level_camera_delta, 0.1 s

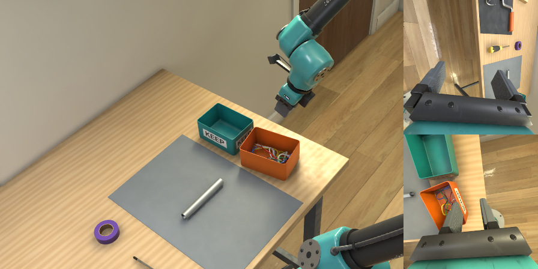R 126 936 1047, -29 92 25, 67 1 75, 37. L 47 912 453, -65 76 5, -45 -45 77, 94. Camera 1879, -8 70 71, 99 11 0

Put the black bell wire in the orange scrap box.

R538484532507493507501 L500500500
